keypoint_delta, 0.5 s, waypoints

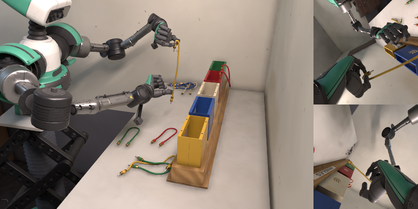R 48 447 1117, 89 11 45, -45 1 89, 11, tips 18 29 106, 18 65 108, 6 44 74, -10 40 66, -22 39 59. L 76 275 1147, 75 21 -62, 63 3 77, 0, tips 18 -36 106, 19 -56 108, 7 -45 63, -10 -43 56, -22 -42 51. Base. Camera 641, 0 42 91, 100 1 0

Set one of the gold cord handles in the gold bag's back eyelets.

R501500500501501496497501504t500500500i500500500m500500500r500500500l500500499 L512474502481490474477496478t501488494i502514490m500501500r500501500l500500500 B500501500
